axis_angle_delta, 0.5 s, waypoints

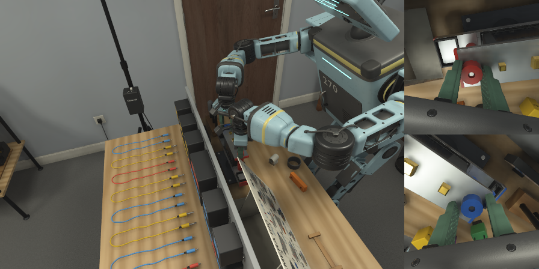R 535 -112 177, 0 0 -100, 74 -68 0, 37. L 536 57 176, 1 -1 -100, -37 -93 0, 26. Base. Camera 790 719 937, -12 -73 -68, -96 25 -9

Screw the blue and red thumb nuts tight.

right position: 0.0 0.0 0.0; rotation: 0.00 0.00 -1.00 52.1; gripper: 0.0
left position: 0.0 0.0 0.0; rotation: -0.04 0.00 -1.00 0.7; gripper: 0.0
base: 0.0 0.0 0.0
